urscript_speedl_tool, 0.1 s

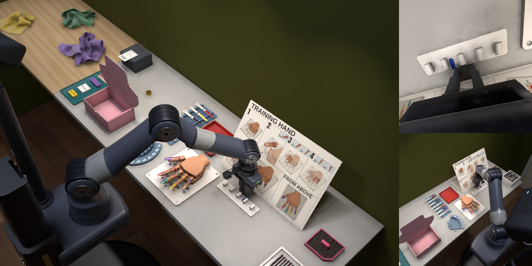R 164 1425 1072, 0 100 0, -66 0 75, 26. Base. Camera 1444, -1 72 70, 100 1 0

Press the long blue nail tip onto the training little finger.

speedl(in_tool([0.025, 0.000, -0.001, 0.00, 0.00, 0.00]), a=5)
rq_move(196)
set_base([0.000, 0.000, 0.00])
